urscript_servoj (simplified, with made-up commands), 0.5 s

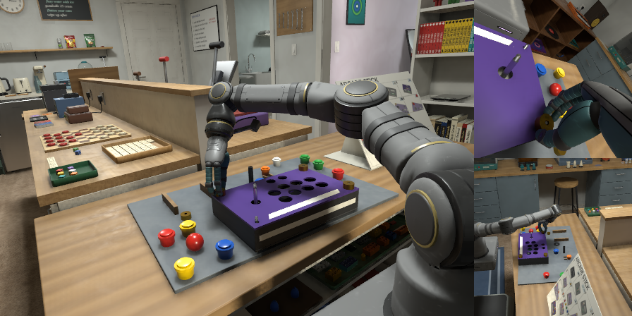R joints 32 70 81 63 -31 97 -99, 504 104 81, 0 0 -100, -65 76 0, 21, tips 13 23 105, 20 57 106, 6 57 105. Torso joints 447. Base. Camera -64 377 358, 83 -47 -31, -51 -86 -6
servoj([0.5614, 1.2265, 1.4057, 1.0981, -0.5459, 1.6922, -1.7288])
rq_move(187)
set_thumb([0.013, 0.023, 0.105])
set_index([0.020, 0.057, 0.106])
set_middle([0.006, 0.057, 0.105])
set_torso([0.447])
set_base([0.000, 0.000, 0.0000])

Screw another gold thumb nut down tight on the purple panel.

servoj([0.6449, 1.1992, 1.4150, 1.2074, -0.5226, 1.5628, -1.5843])
rq_move(241)
set_thumb([0.013, 0.029, 0.103])
set_index([0.020, 0.053, 0.105])
set_middle([0.005, 0.054, 0.104])
set_base([0.000, 0.000, 0.0003])
